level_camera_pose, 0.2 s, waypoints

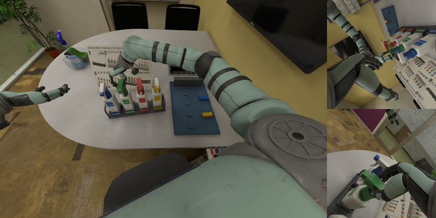R -203 402 402, -1 100 -1, -99 -1 -10, 24, tips 13 21 104, 20 58 105, 6 58 105. L -393 310 282, -2 35 94, -100 0 -3, 73, tips 13 3 104, 18 -82 105, 3 -82 105. Base. Head -24 53. Camera 650, 3 84 54, 100 -4 0
R449601351499600499401499490024t500500500i500500500m500500500 L402577321498535594400500497073t500500500i500500500m500500500 B500500500 E500500

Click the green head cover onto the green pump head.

R449601351499600499401499490030t500498500i500503500m500504500 Lm500499500
